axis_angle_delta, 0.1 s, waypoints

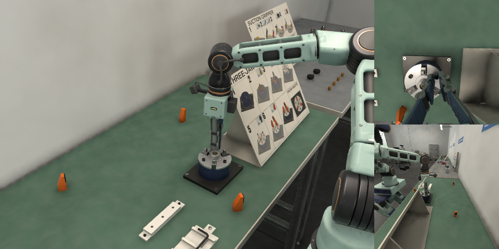R 466 -137 934, 0 1 -100, 30 -95 -1, 13. Base. Camera -5 614 1573, 51 -67 -54, -79 -61 0

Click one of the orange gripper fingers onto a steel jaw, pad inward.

position: -0.1 0.1 1.5; rotation: -0.06 -0.08 1.00 0.2
base: 0.0 0.0 0.0
